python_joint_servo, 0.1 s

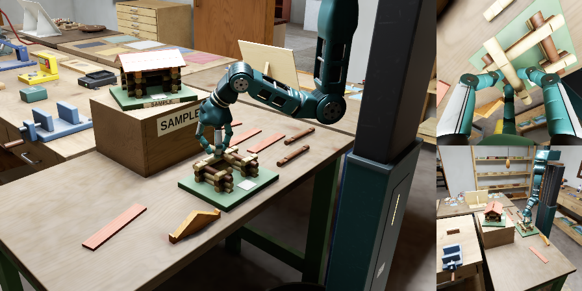R joints -50 -9 126 -18 -81 -156, 294 204 115, 1 -1 -100, -92 -39 0, 24, tips 0 -18 152, 20 12 153, -17 10 152. Torso joints 824. Base. Camera -420 984 648, 60 -67 -44, -74 -67 1
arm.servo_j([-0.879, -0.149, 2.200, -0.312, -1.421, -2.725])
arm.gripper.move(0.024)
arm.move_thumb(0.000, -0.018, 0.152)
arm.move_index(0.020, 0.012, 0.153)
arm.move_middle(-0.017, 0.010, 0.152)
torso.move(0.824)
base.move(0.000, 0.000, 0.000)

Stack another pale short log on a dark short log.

arm.servo_j([-0.958, -0.126, 2.150, -0.299, -1.392, -2.718])
arm.gripper.move(0.009)
arm.move_thumb(0.000, -0.016, 0.151)
arm.move_index(0.012, 0.009, 0.150)
arm.move_middle(-0.014, 0.011, 0.150)
